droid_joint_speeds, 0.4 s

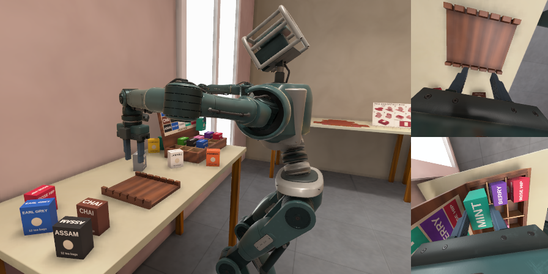R joints 107 46 -110 54 -75 89 97, 574 -425 178, 2 1 -100, -100 1 -2, 43. L joints 112 68 -111 98 -82 88 -66, 451 377 152, 1 -1 -100, -100 8 -1, 51. Torso joints 347. Base. Camera -94 975 405, 40 -89 -22, -91 -42 2

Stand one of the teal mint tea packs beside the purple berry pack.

[-0.27, 0.03, -0.06, 0.10, -0.05, -0.33, 0.08, 0.62, 0.00, 0.00, 0.00, 0.00, 0.00, 0.00, 0.00, 0.54, 0.001, 0.000, 0.000, 0.000]
